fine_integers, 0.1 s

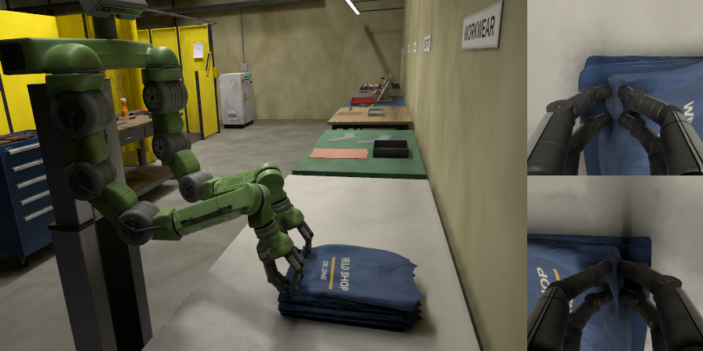R 570 -115 881, 38 1 -92, -92 -3 -38, 2, tips 19 -9 147, 18 9 147, -18 10 147, -18 -9 147. L 562 70 878, 38 1 -92, 92 4 38, 4, tips 18 9 147, 18 -11 147, -18 -10 147, -18 9 147. Base. Camera 784 -1011 1448, -28 92 -28, 96 28 -5
56958,-11478,88117,-20427,19687,-3917,244,1880,-930,14683,1842,914,14718,-1842,993,14674,-1842,-908,14679,56249,7019,87837,19645,20468,3944,359,1840,898,14706,1842,-1061,14704,-1842,-1003,14708,-1842,946,14693,0,0,0

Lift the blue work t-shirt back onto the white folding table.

57156,-11573,87945,-20512,19597,-3887,0,1861,1586,13173,1842,-2796,12305,-1842,-2650,12339,-1842,2754,12324,56434,7130,87866,19705,20494,4026,0,1840,-1658,13215,1842,2440,12508,-1842,2597,12441,-1842,-2461,12456,1,5,1
